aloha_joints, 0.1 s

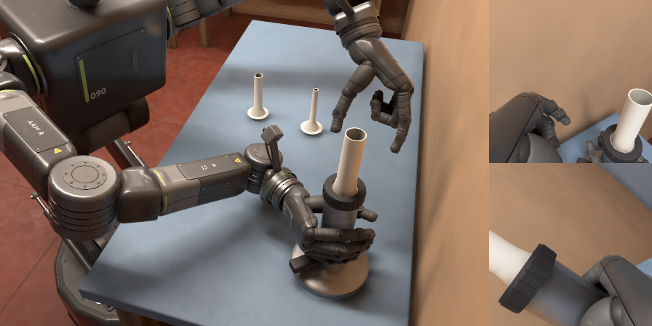R joints 96 4 -103 80 -5 -87 -163, 706 46 113, 89 45 3, 45 -89 -3, 19, tips 16 12 124, 22 48 125, 4 44 124, -12 47 122, -28 59 109. L joints 131 41 -101 93 86 -56 84, 639 114 228, 14 -54 -83, -97 -26 0, 51, tips 15 -2 125, 15 -92 125, 6 -43 74, -10 -40 66, -21 -39 59. Torso joints 150. Base. Camera 885 -382 663, -52 51 -68, 71 71 -1
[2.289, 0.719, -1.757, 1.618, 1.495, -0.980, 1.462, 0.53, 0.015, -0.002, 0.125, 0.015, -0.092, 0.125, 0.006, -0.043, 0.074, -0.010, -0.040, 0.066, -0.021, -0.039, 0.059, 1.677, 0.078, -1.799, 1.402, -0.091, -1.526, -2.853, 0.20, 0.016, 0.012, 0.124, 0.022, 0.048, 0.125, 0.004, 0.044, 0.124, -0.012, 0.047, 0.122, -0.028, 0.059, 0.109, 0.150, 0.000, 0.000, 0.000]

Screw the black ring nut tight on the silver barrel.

[2.304, 0.850, -1.741, 1.719, 1.506, -1.004, 1.424, 0.53, 0.015, -0.001, 0.125, 0.015, -0.092, 0.125, 0.006, -0.043, 0.074, -0.010, -0.040, 0.066, -0.021, -0.039, 0.059, 1.672, 0.071, -1.799, 1.390, -0.091, -1.532, -2.852, 0.21, 0.016, 0.011, 0.124, 0.022, 0.050, 0.125, 0.004, 0.045, 0.124, -0.012, 0.048, 0.122, -0.028, 0.060, 0.109, 0.150, 0.000, 0.000, 0.000]
